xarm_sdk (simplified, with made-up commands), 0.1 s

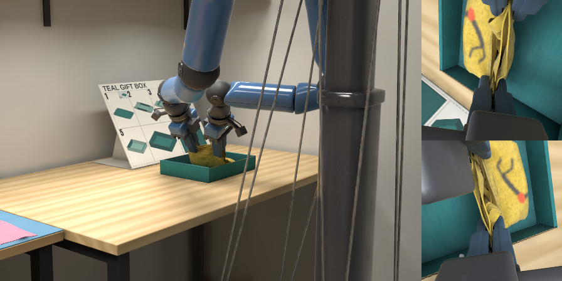R 373 -247 76, 27 -46 -84, -9 -89 46, 8. L 469 -253 79, 1 -56 -83, 8 82 -56, 8. Base. Camera -564 1299 414, 52 -84 -17, -85 -53 0
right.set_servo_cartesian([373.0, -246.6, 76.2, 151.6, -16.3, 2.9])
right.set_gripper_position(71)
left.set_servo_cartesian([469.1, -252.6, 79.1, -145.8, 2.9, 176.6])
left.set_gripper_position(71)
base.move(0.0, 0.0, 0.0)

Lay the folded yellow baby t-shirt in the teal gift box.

right.set_servo_cartesian([372.9, -242.3, 70.0, 151.8, -15.7, 2.9])
right.set_gripper_position(42)
left.set_servo_cartesian([469.6, -247.6, 71.7, -145.6, 3.0, 176.7])
left.set_gripper_position(43)
base.move(0.2, 0.0, 0.0)
